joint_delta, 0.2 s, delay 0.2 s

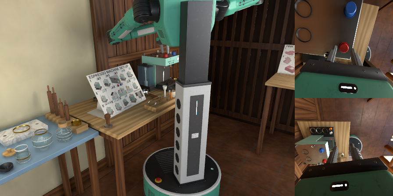R joints 127 71 -118 123 -77 90 -87, 455 -359 507, 0 0 -100, -70 -71 0, 40. L joints 63 21 -80 118 58 -89 35, 451 -34 323, 15 -21 -97, -83 -56 0, 44. Torso joints 814. Base. Camera -1309 604 628, 90 -25 -35, -27 -96 -2

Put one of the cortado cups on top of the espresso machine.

L514504516517522481507500 B500500500
